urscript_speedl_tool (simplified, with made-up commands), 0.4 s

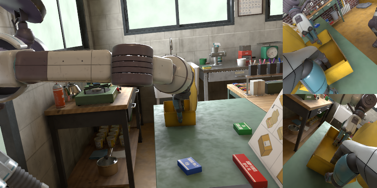R 154 420 1190, 1 100 0, 10 0 99, 4, tips 22 42 152, 24 75 154, 9 57 78. L 170 435 1406, 1 100 4, 4 -4 100, 70, tips 21 -13 153, 30 -103 154, 6 -103 154. Base. Camera 1280, -2 23 97, 100 9 0

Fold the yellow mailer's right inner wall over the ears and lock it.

right: speedl(in_tool([0.000, 0.000, 0.005, 0.00, 0.00, 0.00]), a=5)
right: rq_move(255)
right: set_thumb([0.002, 0.012, -0.004])
right: set_index([0.004, -0.013, -0.005])
right: set_middle([0.000, 0.001, -0.007])
left: speedl(in_tool([0.000, 0.000, 0.000, 0.00, 0.00, 0.00]), a=5)
left: rq_move(106)
left: set_thumb([0.000, 0.000, 0.000])
left: set_index([0.000, 0.000, 0.000])
left: set_middle([0.000, 0.000, 0.000])
set_base([0.000, 0.000, 0.000])
